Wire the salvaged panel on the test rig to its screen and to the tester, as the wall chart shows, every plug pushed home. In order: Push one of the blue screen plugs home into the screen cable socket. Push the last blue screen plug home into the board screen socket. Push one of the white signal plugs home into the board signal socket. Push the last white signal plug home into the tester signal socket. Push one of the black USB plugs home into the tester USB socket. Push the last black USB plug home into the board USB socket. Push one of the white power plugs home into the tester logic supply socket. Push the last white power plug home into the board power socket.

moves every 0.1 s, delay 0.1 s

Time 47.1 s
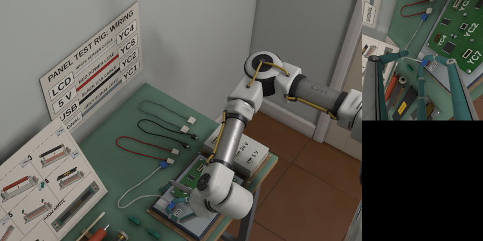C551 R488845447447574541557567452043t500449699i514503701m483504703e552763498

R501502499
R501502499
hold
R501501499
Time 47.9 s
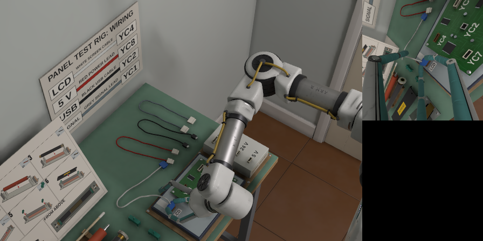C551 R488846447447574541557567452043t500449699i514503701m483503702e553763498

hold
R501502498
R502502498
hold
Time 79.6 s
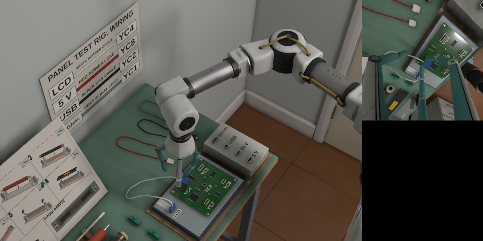C551 R495840467500600500581500441046t500449699i516508702m483508702e569758514

hold
hold
hold
hold
hold
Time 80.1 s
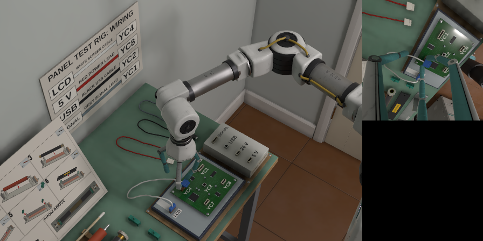C551 R495841466500600500579500438046t500449699i516508702m483508702e569759514

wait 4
R501505498
R501510498
R502514498
R502513498
R501511498
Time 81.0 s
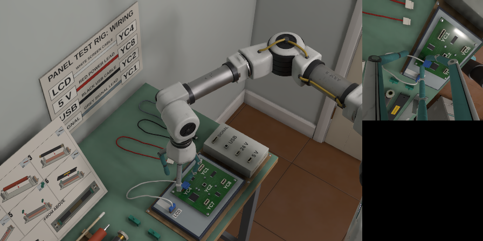C551 R496845466501600500579499438046t500449699i516508702m483508702e569761514

R501508498
R500507499500500501500
R500505499
R500505499
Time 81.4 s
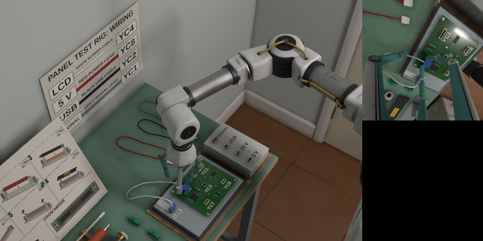C551 R496847466500600500579500438046t500449699i516508702m483508702e569762514

hold
hold
hold
R501497499
R501493499
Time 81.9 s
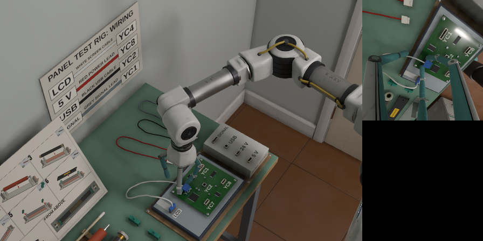C551 R496847466500600500579500438046t500449699i516508702m483508702e569762514

R501490499
R500490498
hold
hold
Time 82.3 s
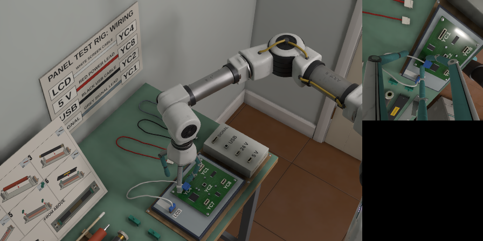C551 R496845466500600500579500438046t500449699i516508702m483508702e569761514

R500498499
Ri497500498m504499498
R501499499i480491494m520490494
hold
Rm520493495
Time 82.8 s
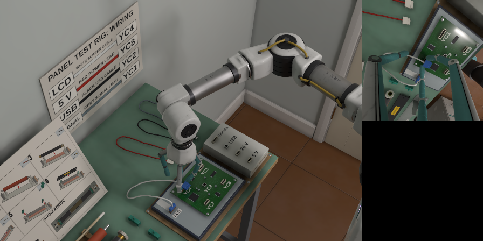C551 R496845466500600500579500438044t500449699i515505701m484505701e569761514

Ri481498495m519499495
Rm519501495
Rm519500495
hold
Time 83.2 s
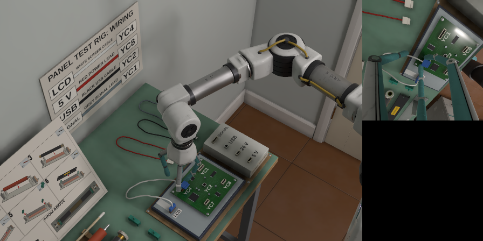C551 R496845466500600500579500438043t500449699i515503702m484504702e569761514

hold
hold
R501499498503500504500
R501499498507501509500
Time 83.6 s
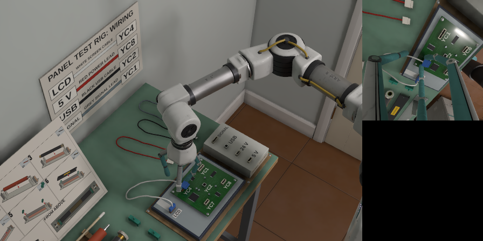C551 R496845466499600500579501438043t500449699i515503702m484504702e570761514

R502498498511501514500
R502498498513501518500
R502499498514501520500
R502500498515501520500
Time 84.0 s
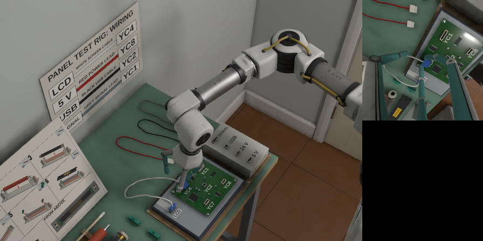C551 R495845466483598513576522439043t500449699i515503702m484505702e572758516

R502500498515501521500
R502500497515501520500
R502500497515501521500
R501500497515501521500
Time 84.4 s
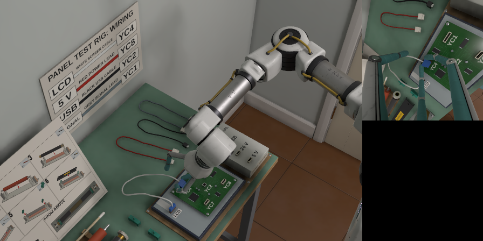C551 R494845467463588529568547444043t500449699i515503702m484505702e571757516

R501501498515501521500e488504490
R501501498515501520500
R501503498512501517500
R501504497509501512500
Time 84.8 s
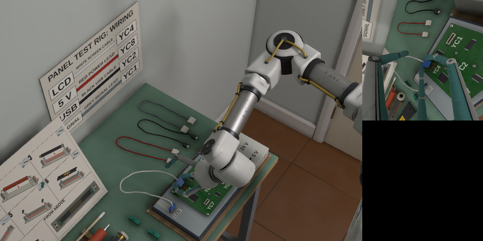C551 R493844468446573542555569453043t500449699i515503702m484505702e567759512

R502506497505500507500
R503506497503500504500
R505506496
R507505495
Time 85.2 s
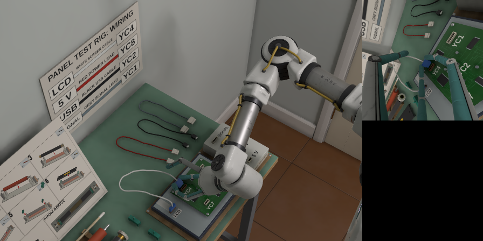C551 R493846468441567546550574456043t500449699i515503702m484505702e565762511

R506502494499500498500
R505499495498500496500
R504496496495500493500
R503495497493500490500
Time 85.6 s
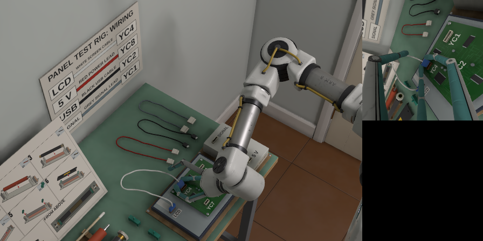C551 R495846467443569545552572454043t500449699i516502702m484503702e566762511

R501495498489500486500
R500495499487500482500e515488513
R499495500485500480500e514487511
R498494500484500479500
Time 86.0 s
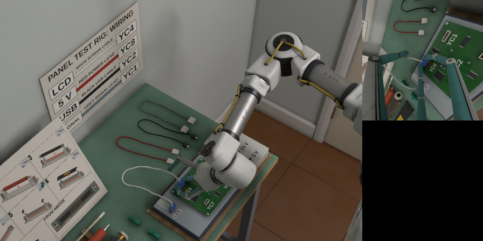C551 R496846467456582536562557446042t500449699i515501701m484502701e569758514

R497494500484500479500
R496495501483500479500
R496496501483500479500
R495497501483500479500
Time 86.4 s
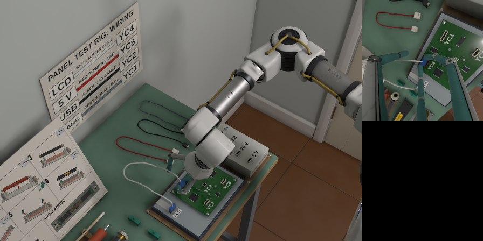C551 R496846467476595520572532438042t500449699i515501701m484502701e571757516

R495497501484500480500
R495498501485500481500
R497498500488499486500
hold
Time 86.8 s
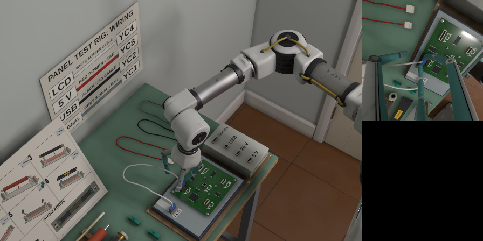C551 R495846467495600504576506435042t500449699i515501701m484502701e570760515

R500498498
R501498498499500499500
hold
hold
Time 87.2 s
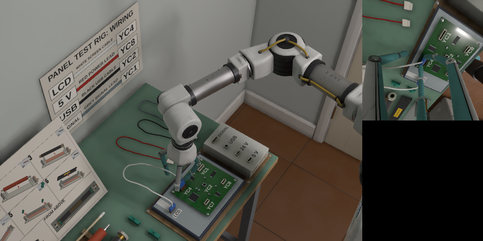C551 R495846467498600501576502435042t500449699i515501701m484502701e570761514

R501496498
R500493498
R499489499
R498488500501500501500
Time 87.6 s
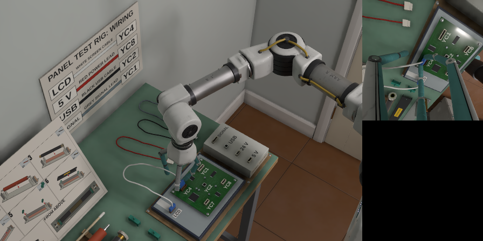C551 R495845467498600501576502435042t500449699i515501701m484502702e570760514

R501490499504500505500
R503494497509499510500
R506497495512499515500
R508499493514499517500
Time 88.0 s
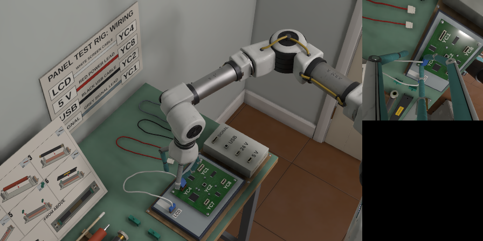C551 R495842467490599508576513436043t500449699i515502701m484505702e571758515

R508500493514499518500e505488504
R508501492514499518500
R508501493514499518500
R508501492514499518500
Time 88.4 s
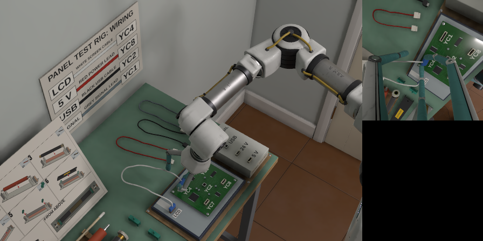C551 R496842466472593523572537441043t500449699i515502701m484506702e571754516

R508501493514499518500
R507501493514499518500
R506501493513499517500
R506501494511499515500
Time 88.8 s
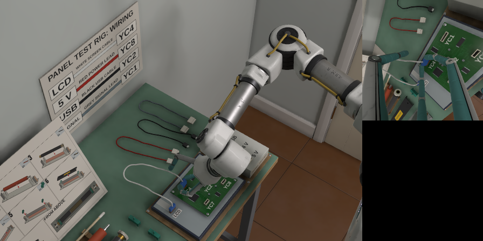C551 R497843465455581536563558449043t500449699i515502701m484506702e569755514

R504500495508499510500
R503500497
hold
R501499498501500501500
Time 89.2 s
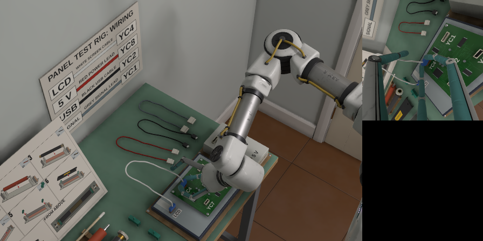C551 R497842465448575541558567454043t500449699i515502701m484506702e566756512

R500499498
hold
hold
hold
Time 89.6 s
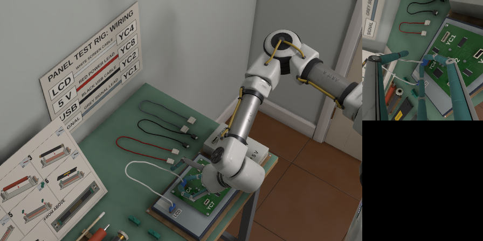C551 R497842465447574541558567454043t500449699i515502701m484506702e566756512

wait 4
R501499500497502502500
R501499500494503505500e511501509
R501499501491504507500
R501499501491504507500
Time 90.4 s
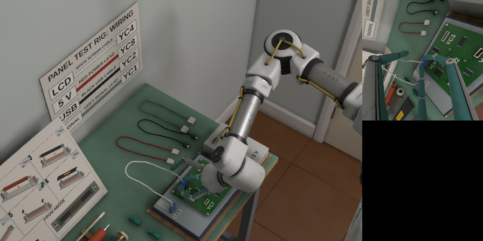C551 R497843465446574540555567450043t500449699i515502701m484506702e568757513

R500500501493503505500
R500501499496502503500
R500502499
hold
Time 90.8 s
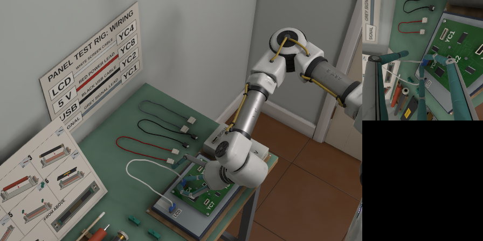C551 R497843465443574536550566444043t500449699i515502701m484506702e571758515

R501501499
hold
R501501499
R501501498
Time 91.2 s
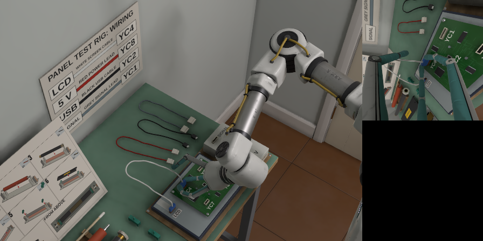C551 R497843465443574536550566444043t500449699i515502701m484506702e571758516

hold
R501501497
hold
R501501498
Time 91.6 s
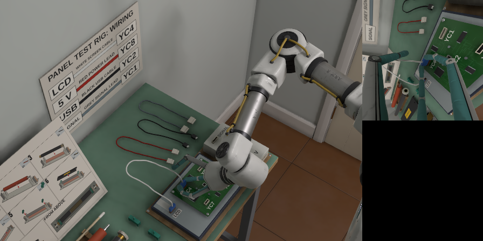C551 R497844465443574536550566444043t500449699i515501701m484505702e571759515

R502501498
hold
R502501498
R502501498
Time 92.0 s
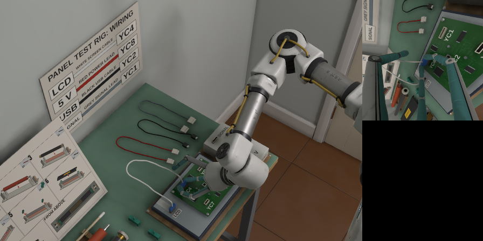C551 R497844465443574536549566444043t500449699i515501701m484505702e571759515

R502502498
hold
hold
R502501498
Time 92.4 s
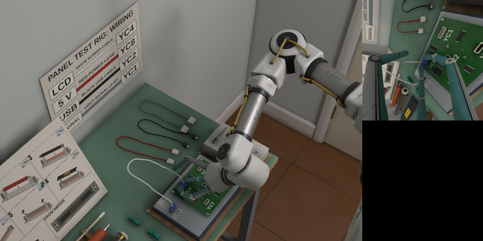C551 R498844465443574536549566444042t500449699i514500701m483505702e571759515

hold
R502501498
hold
hold
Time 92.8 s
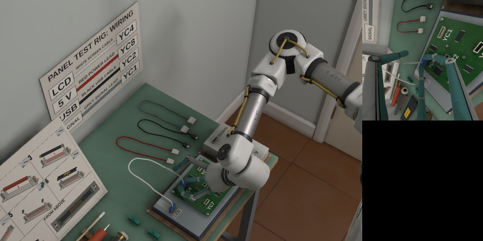C551 R498844464443574536549566444042t500449699i514499701m483504702e571759515

hold
R500500499496500495500
R499499500493500490500
R498498502490500485500
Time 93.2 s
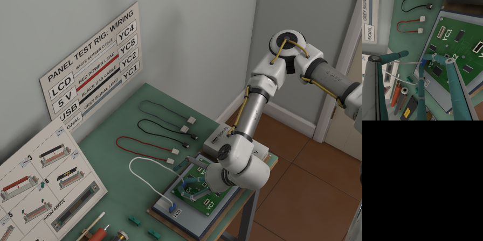C551 R498844464444575535551564443042t500449699i514499700m483504702e572759516

R497498502488500484500
R497498502487500483500
R496498502487500483500e510493507
R496499502487500483500
